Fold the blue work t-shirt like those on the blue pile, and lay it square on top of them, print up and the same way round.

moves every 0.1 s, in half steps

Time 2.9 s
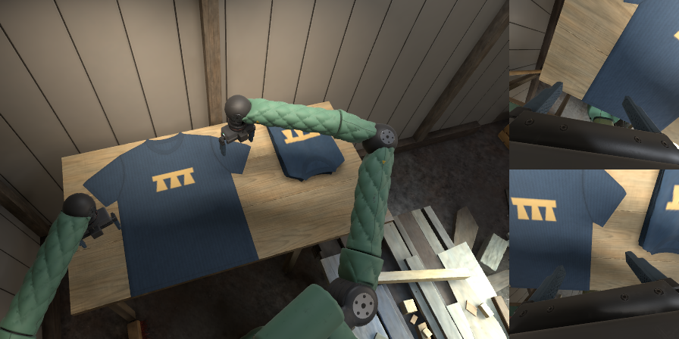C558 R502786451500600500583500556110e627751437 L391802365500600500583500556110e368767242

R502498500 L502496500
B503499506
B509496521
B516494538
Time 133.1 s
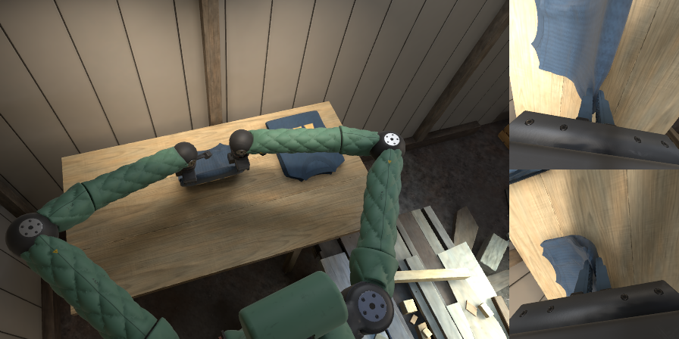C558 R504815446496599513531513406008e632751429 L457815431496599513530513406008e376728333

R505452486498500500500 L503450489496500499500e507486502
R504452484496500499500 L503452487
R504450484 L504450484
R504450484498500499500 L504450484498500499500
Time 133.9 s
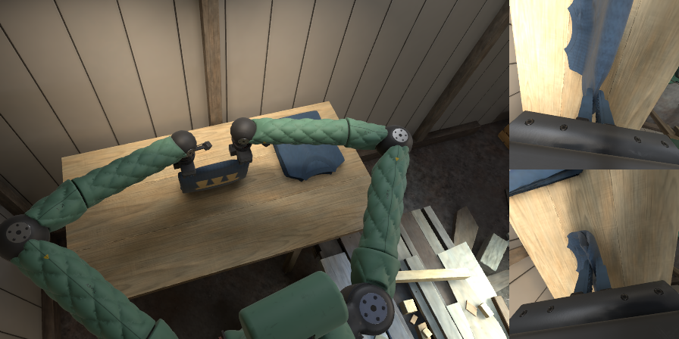C558 R506795440497600509531510405008e634741428 L458795425497600509530509405008e376719328

R506452482 L506452482496500499500e504488499
R506454482498500499500 L504454483e504488499
R506456482496500499500 L505456480498500499500e504490499
R505456480 L505458480498500499500e503490497
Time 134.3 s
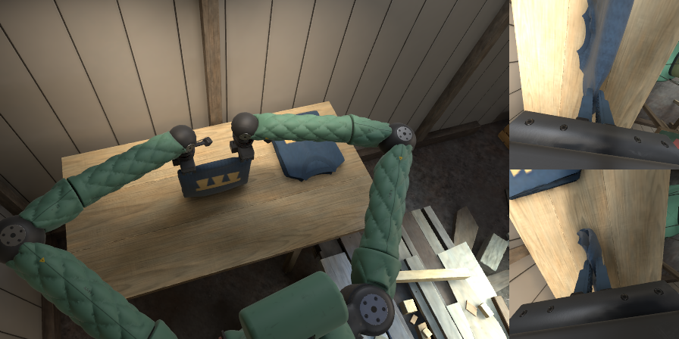C558 R507786437498600507531508405008e634737427 L459786422498600507530507405008e376714325

R505456480 L505458480
R507458480498500499500 L505458480498500500500
R507460480 L506460482496500499500
R505462480498500499500 L506462482
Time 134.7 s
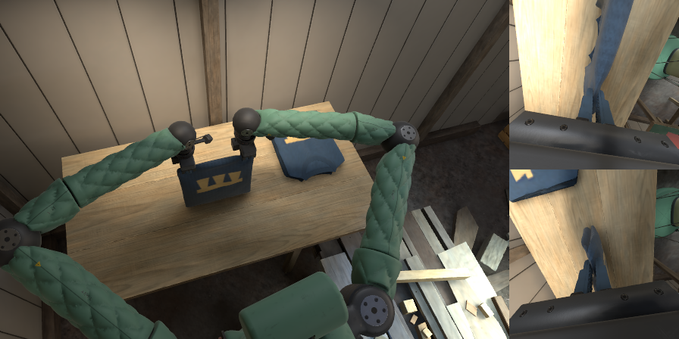C558 R509778433498600506531506405008e635733426 L460778418498600506530506405008e376711322

R506462482 L505462480
R505464480498500499500 L505462480498500500500e504488499
R507464480496500499500 L505464480496500499500e506488501
R505466480 L505466480
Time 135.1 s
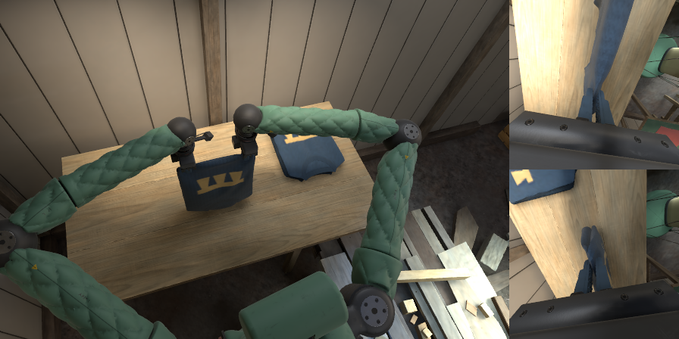C558 R510770430499600504531504405008e636730425 L462770414499600504530504405007e376707320

R506468482 L506470482
R506470482e496490499 L506470482498500500500
R506472482498500499500e496488499 L506472482498500499500
R506472482 L506472482498500499500
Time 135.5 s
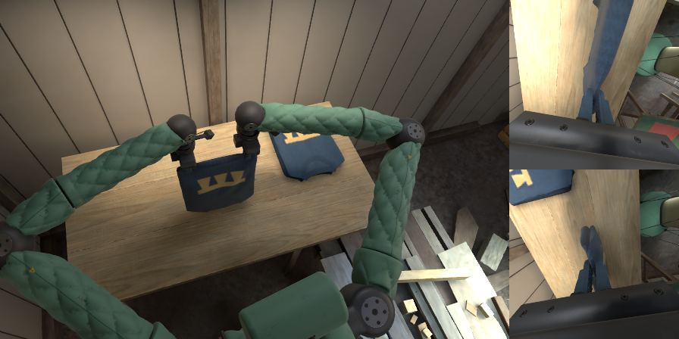C558 R511763426499600502531502405008e636726424 L463763410499600502530502405007e376705318

R504474483 L504474483
R504476484498500500500 L504476484498500500500
R504478484 L504478484
R505480486498500499500 L505478486498500499500
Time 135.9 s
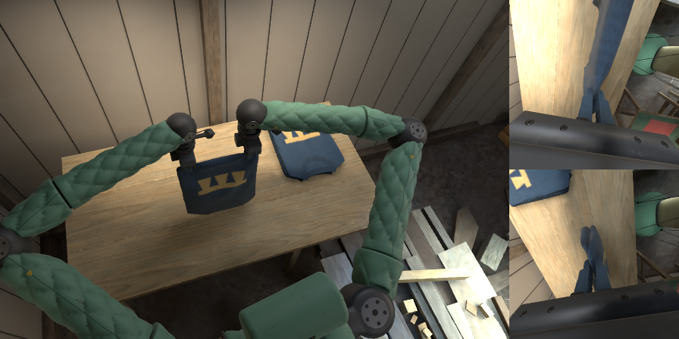C558 R512758423499600501530501405008e637724423 L464758407499600501530501405007e376703316

R505480486 L505480486
R503480487 L503482487
R503482487498500500500 L503482487e505494503
R503484487 L503484487498500500500
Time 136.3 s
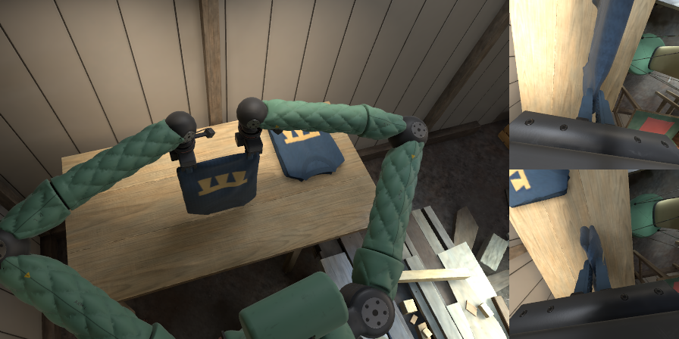C558 R513755420500600500531500405008e637723422 L465755405500600500530500405007e376702314

R504488491 L503488489
R502492493 L502492493
hold
hold
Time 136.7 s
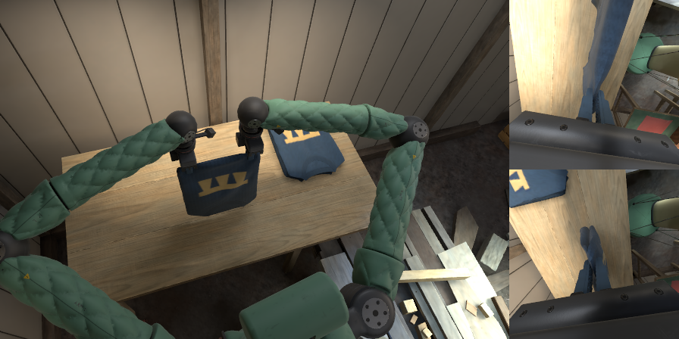C558 R513753419500600500531500405008e637722422 L465754404500600499530499405007e376701314

hold
hold
hold
hold
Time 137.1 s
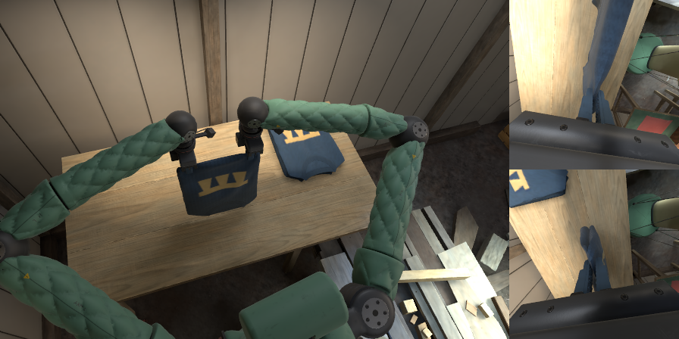C558 R513753419500600500531500405008e637722422 L465754404500600499530499405007e376701314

hold
hold
hold
hold
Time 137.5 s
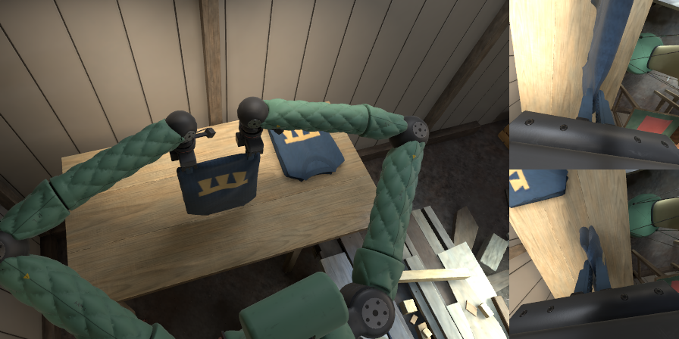C558 R513753419500600500531500405008e637722422 L465754404500600499530499405007e376701314

hold
hold
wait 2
B501500499
B505498493
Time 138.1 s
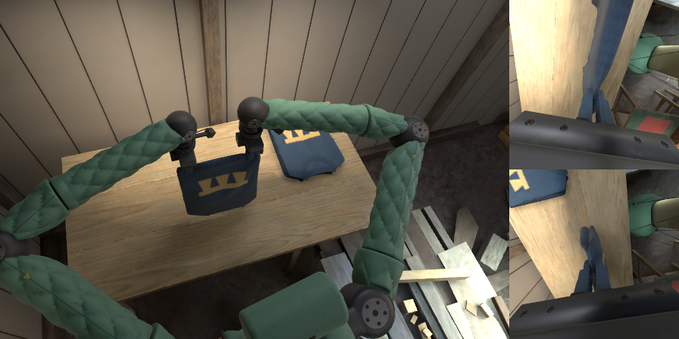C558 R513753419500600500530500405008e637722422 L465754404500600499530499405007e376701314

B510496486
B516494479
L505500505 B520492472
B524490467
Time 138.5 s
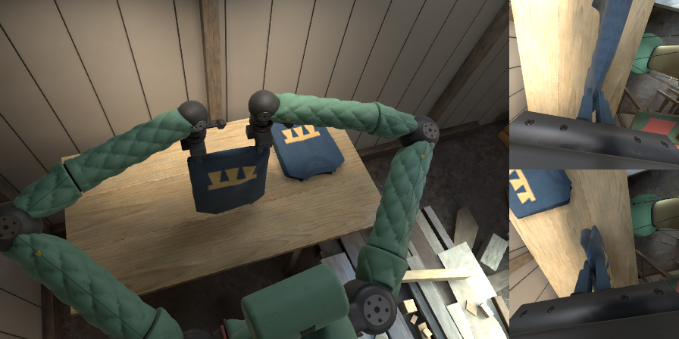C558 R523754428500600500524500403008e647723423 L474754416500600499524499403007e380701332

B527489464
B529488461
B528488461
B527488462
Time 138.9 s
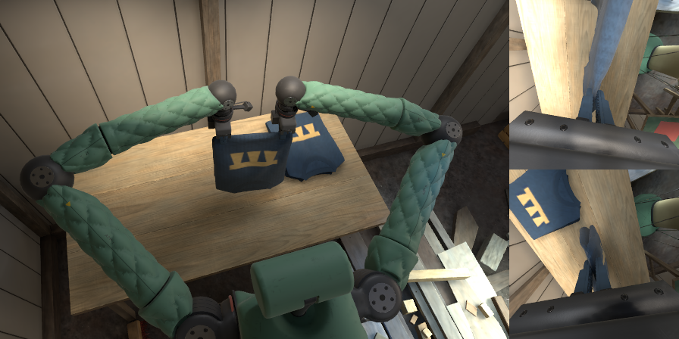C558 R543754443500600500513500401008e666722423 L493754436500600499513499401007e390701363

B525489465
B522491469
B517493477
B512495484
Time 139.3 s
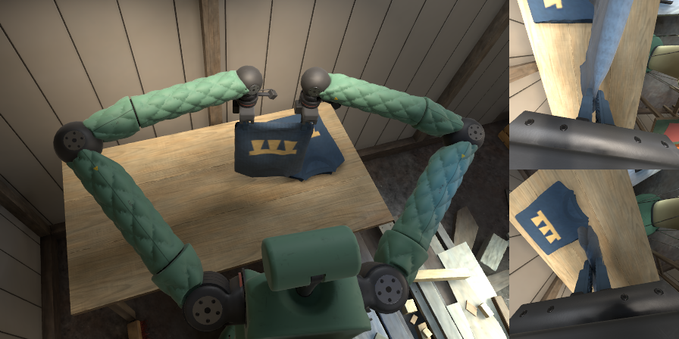C558 R560754452499600500505500400008e681722422 L509754450499600499504499400007e401701388

B506498492
hold
hold
hold
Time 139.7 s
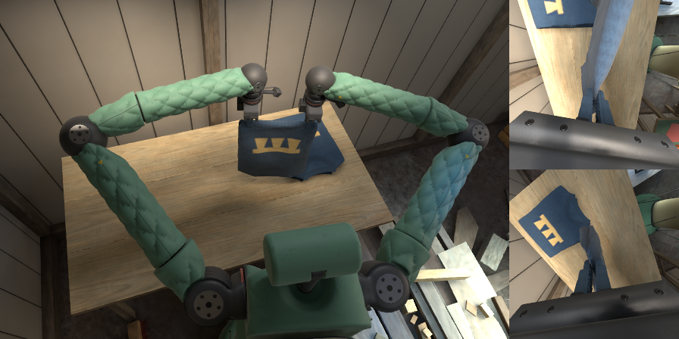C558 R563753453500600500503500400008e683722421 L513753452500600499502499400007e402701391

hold
R502500501
hold
hold
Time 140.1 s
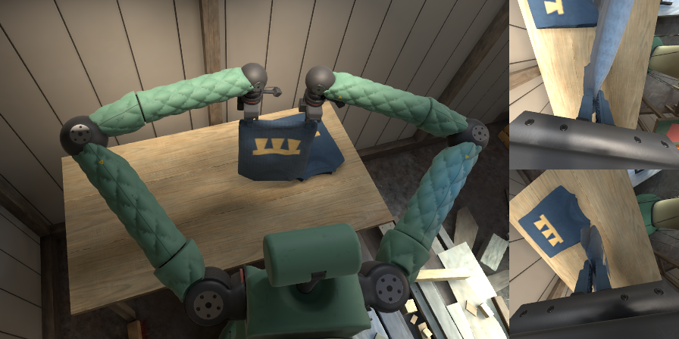C558 R563754454500600500503500400008e683722422 L513754453500600499502499400007e402701392

hold
hold
L499496496
R501498498 L501498498
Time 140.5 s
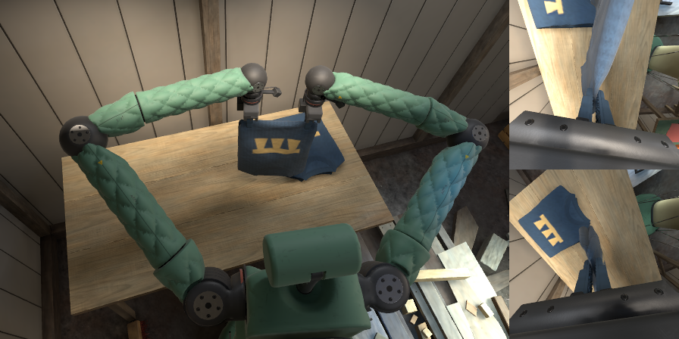C558 R563753453500600500503500400008e683722422 L513754452500600499502499400007e402701391

R508498500 L508498498
R515496501500498500500 L516498496500498500500
R518496500 L519496495
R520498499500498500500 L521496495500498500500
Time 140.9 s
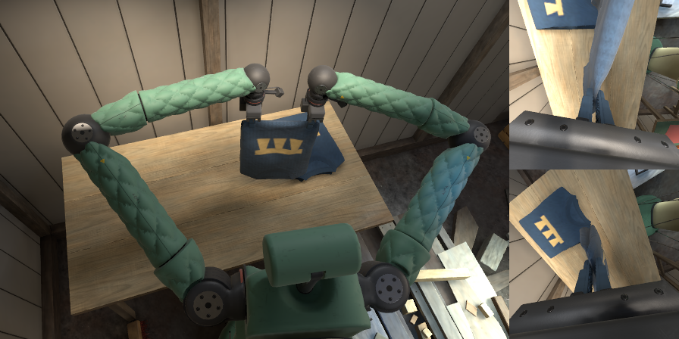C558 R566753454500600500504500400008e685723420 L515754452500600499503499400007e404700393

R523498501500496500500 L523498494500498500500
R525498500 L525498494500496500500
R527498502500496500500 L527498493500496500500
R529496501 L529498493500496500500e528494520
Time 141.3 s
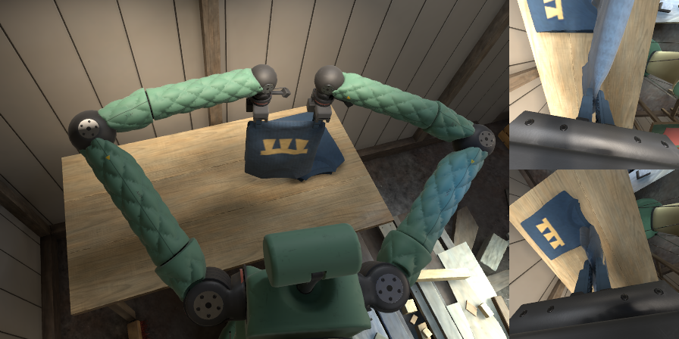C558 R571754455499600499507500400008e689725418 L521754452500600499506499400007e408699395

R529496501500496500500 L532498494500496500500e529492520
R529498501502496500500 L534496494502496500500e530496521
R532498503502496500500 L534496494502496500500e530498523
R533496502500496498500 L535498493500496500500e533496525
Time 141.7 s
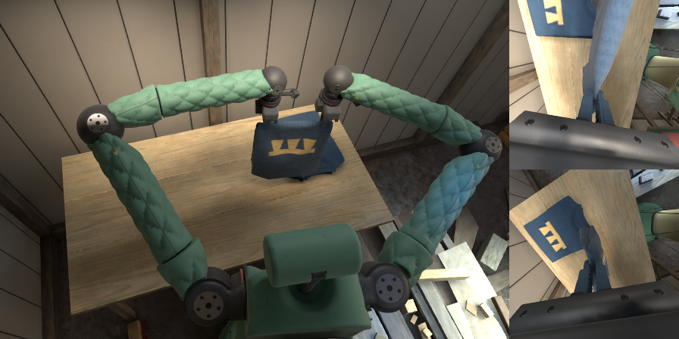C558 R578754456499600500509500400008e694727414 L529754451499600500510500400007e414696398

R533498502500494498500 L535498493500496500500e532498523
R533498502500494500500 L535498493500496500500e532498523
R535498502500496500500 L535498493500496498500e534498522
R535496502500496500500 L537496493500494498500e534498522
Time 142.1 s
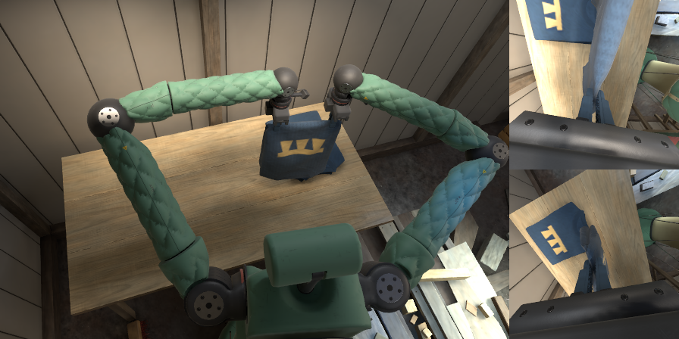C558 R586754457500600500513500401008e699729410 L537754450500600499513499401007e420694401

R535498502500494500500 L537498493500494500500
R536498504500494500500 L537498493500494500500
R536498504500496498500 L537498493
R535498502500496498500e517508486 L537498493502496500500
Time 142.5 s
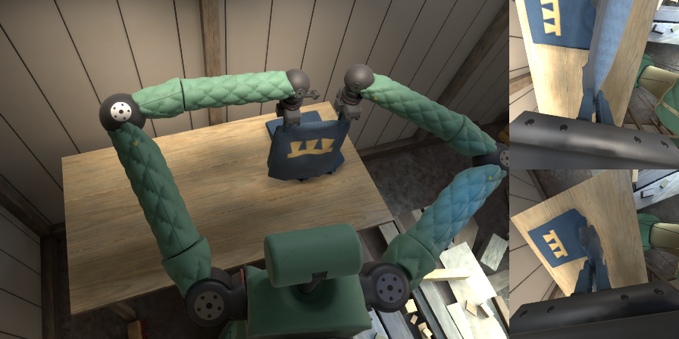C558 R594755458499600500517500401008e705732406 L545754449500600499517499401007e428692405

R533498502500494500500 L535498493502494500500
R533496502502494500500 L535496491500494498500e540496519
R535496502502496500500 L537498493500494498500
R533496502500496500500 L535498493
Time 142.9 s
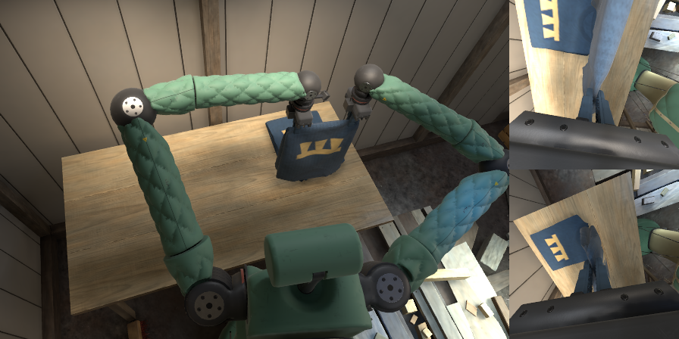C558 R602755459500600500521500402008e710734401 L553755448500600499521499402007e435689407

R532498503500494500500 L535498493500496500500
R532498503500494498500 L532498494500494500500
R532498503500496498500 L531498492500494500500e539498515
R529496501500496500500 L529498493e538498513
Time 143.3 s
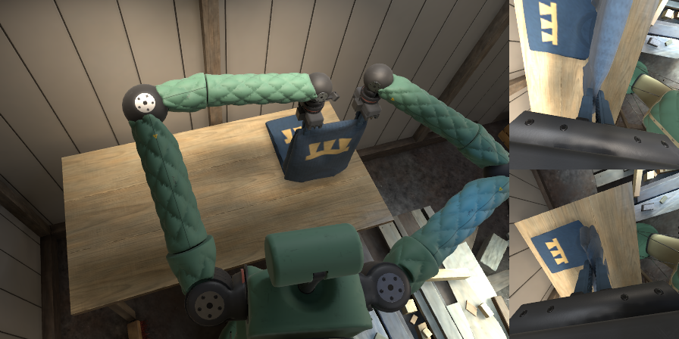C558 R611755460500600500525500403008e713736397 L562755447500600500525500403007e442688409

R527496500500496500500 L529496493500496500500
R525496502500496500500 L529498493500496500500
R523498503502496500500 L525498494502496500500
R523498501502496500500e508504490 L522498497501496498500
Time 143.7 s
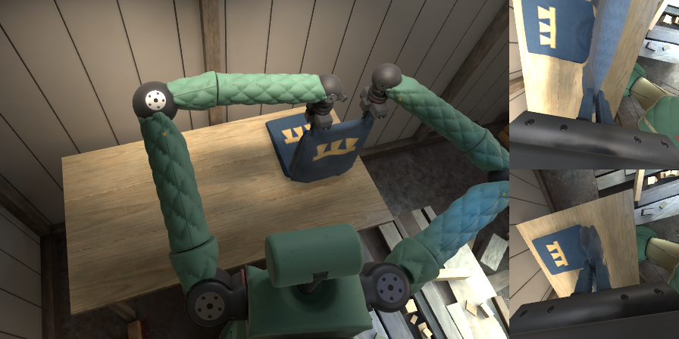C558 R617755461500600500528500404008e716738394 L569755446499600500528500404007e448686411

R518496500 L519496495500496498500
R516496500500498500500 L517498494
R515496501 L515498494500498500500
R512496499500498498500 L512498497
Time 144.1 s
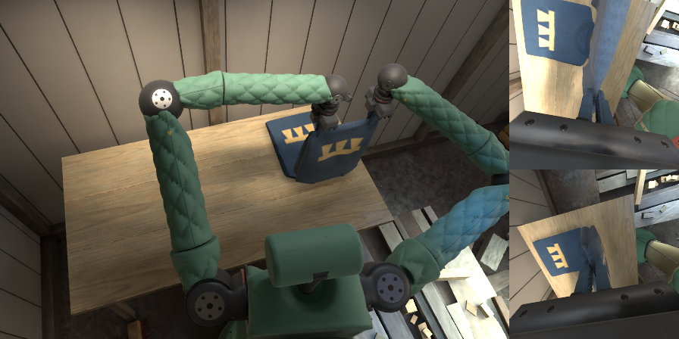C558 R622755462500600500530500404008e718738391 L574755446500600500530500405007e452686412

L505496497
R499496496500498500500
R495496497
hold
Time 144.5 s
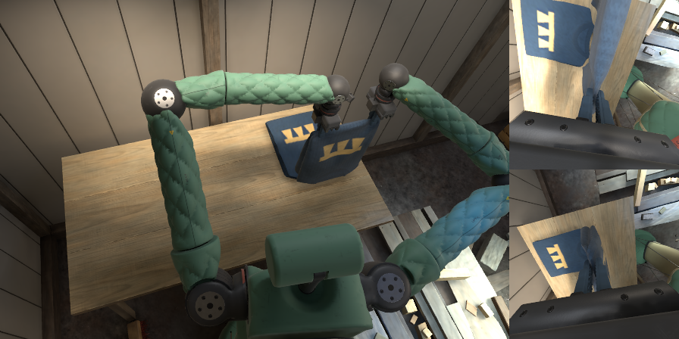C558 R622755462500600500531500405008e719739391 L575755446500600500530500405007e453686412

hold
hold
hold
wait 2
L497496497500498500500
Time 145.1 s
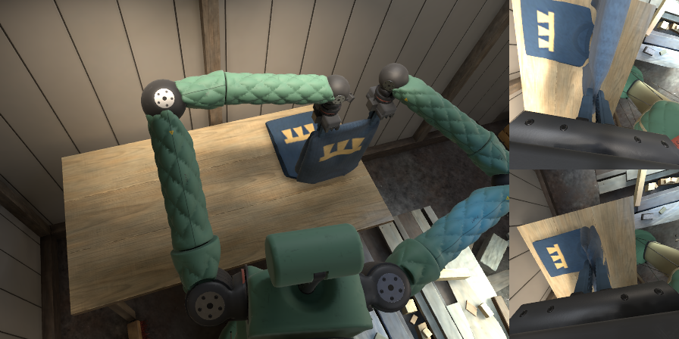C558 R622755462500600500531500405008e719739391 L575755446500600500530500405007e453686412

hold
R497498497 L498500499
R498504499500498500500 L496508499500496500500e510506508
R496510501 L494512499
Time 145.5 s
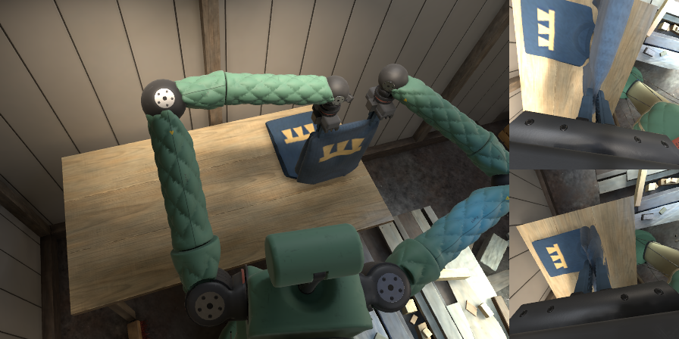C558 R622757462500600500531500405008e719739391 L574757446500600500532500405007e453686412

R496514501500498498500 L496514499
R496514501 L496516501
R495516503 L495516503
R495516503498500500500 L495516503498498499500
